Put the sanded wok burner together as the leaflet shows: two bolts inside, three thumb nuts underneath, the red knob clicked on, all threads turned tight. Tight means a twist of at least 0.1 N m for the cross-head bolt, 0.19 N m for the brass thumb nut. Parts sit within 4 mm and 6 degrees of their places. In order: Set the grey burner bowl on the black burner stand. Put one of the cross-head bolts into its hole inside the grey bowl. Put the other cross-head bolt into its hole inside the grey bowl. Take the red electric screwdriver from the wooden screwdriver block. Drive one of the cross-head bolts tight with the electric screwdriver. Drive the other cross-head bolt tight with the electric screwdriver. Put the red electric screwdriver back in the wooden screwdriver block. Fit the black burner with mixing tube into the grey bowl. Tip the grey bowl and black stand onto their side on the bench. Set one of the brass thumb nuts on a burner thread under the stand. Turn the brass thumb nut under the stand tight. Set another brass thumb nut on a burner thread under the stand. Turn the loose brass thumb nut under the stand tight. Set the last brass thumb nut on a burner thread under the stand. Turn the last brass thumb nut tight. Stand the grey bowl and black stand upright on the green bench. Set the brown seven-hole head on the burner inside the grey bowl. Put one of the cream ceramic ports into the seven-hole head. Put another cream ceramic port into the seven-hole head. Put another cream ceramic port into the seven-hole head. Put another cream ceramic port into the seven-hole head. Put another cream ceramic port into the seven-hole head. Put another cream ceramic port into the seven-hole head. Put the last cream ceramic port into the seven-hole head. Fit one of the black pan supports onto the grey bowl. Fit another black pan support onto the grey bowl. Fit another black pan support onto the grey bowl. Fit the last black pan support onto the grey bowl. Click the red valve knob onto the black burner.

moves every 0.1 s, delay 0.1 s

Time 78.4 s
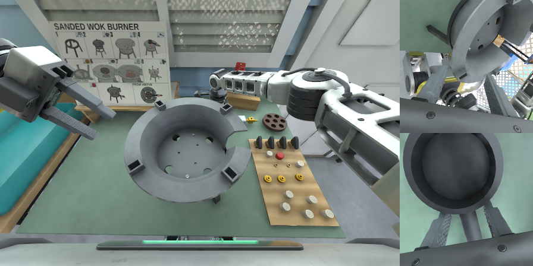C552 R520620363500600500501500600050e560542308 L455550294565574484576439522058e375538253 E500552

R500500500500500500461
hold
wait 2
R500487500
R500472500
R500453502e511469503
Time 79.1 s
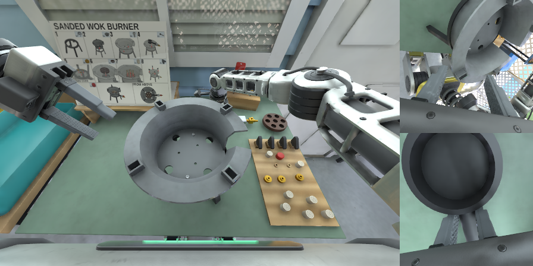C552 R520618362500600499501501600025e561541308 L455550294565574484576439522058e375538252 E500552

R500440501
R501436502501500498500
R501438502501501498500
R501441500500501498500
R500442497500501498500e500470498
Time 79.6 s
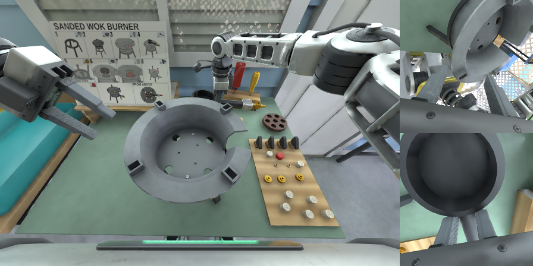C552 R520590363501600500502500600025e566526309 L455550294565574484576439522058e375538252 E500552

R500443493e503469496
R500444488500501498500e505470494
R498447479500501498500e508471493
R496452470500501498500e511471491
R494460462500501498500e514474490
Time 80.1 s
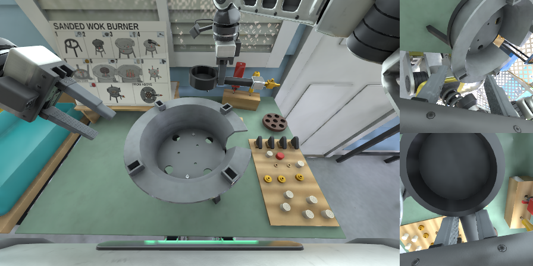C552 R520562356503600500504500600025e569511306 L455550294565574484576439522058e375538252 E500552

R493467456500501498500e514477490
R492475451500501498500e515480489
R492481449499501498500e511482490
R491487447499501498500e509485491
R490492447500501498500e506487492
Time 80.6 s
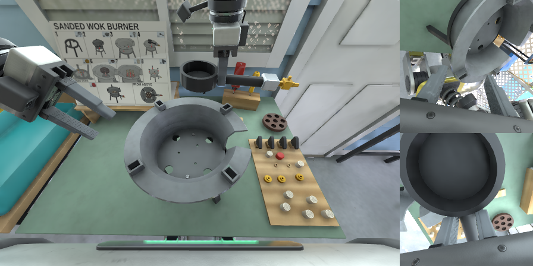C552 R516550332506600499506500600025e577500301 L455550294565574484576439522058e375538253 E500552

R490498446500500498500e503489494
R490503447499500498500e498491496
R491510450499501498500e496493498
R492518456e493498501
R494526472e492504504
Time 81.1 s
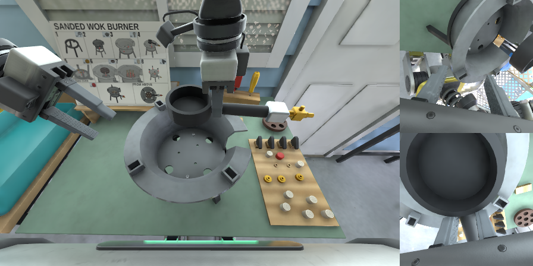C552 R511553305508600500508500600025e579495298 L455550294565574484576439522058e375538253 E500552

R497534487e492511507
R499541496e492517510
R500545499e491520511
R500539499500500498500e491517509
R500528499e492514507
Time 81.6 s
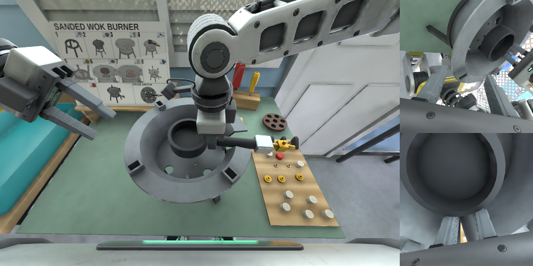C552 R510575300508600499508500600025e576502302 L455550294565574484576439522058e375538252 E500552

R500513500e495506503
Re498501501
hold
hold
R500497499
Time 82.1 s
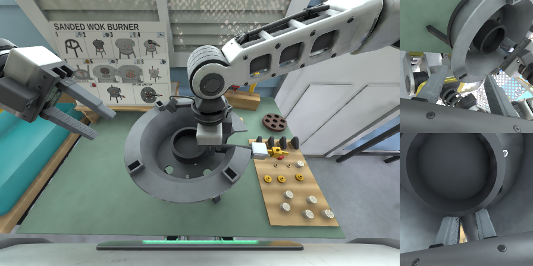C552 R510581300509600499508500600025e575506304 L455550294565574484576439522058e375538252 E500552

R500499499499500498500
R500501499
R500501499499500498500
R500501499500500498500
R500502499500500498500
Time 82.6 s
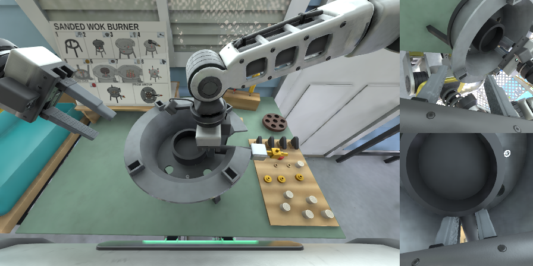C552 R510583299510599498508501600025e574507304 L455550294565574484576439522058e375538252 E500552

R500502499
R500502500
R500502500
R500502500
R500501499
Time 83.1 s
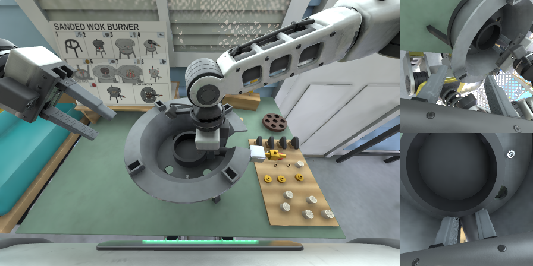C552 R510586299511599498508501600025e573509305 L455550294565574484576439522058e375538252 E500552

R500501499
R500502499500500498500
R500502500e497501501
R500501500e498498500
R500500500e500498500
